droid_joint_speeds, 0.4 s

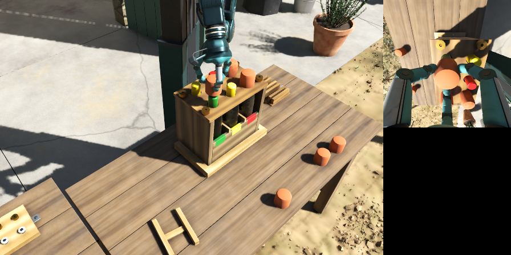R joints 87 11 132 18 -105 163, 131 -346 374, 0 0 -100, -51 86 0, 48, tips 0 -32 152, 28 16 152, -29 16 152. Torso joints 833. Base. Camera 342 -1176 1037, -23 66 -72, 94 33 0

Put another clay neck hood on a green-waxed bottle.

[0.01, -0.17, -0.18, 0.00, 0.35, -0.10, 0.77, 0.000, 0.000, 0.000, 0.000, 0.000, 0.000, 0.000, 0.000, 0.000, 0.000, 0.000, 0.000, 0.000]
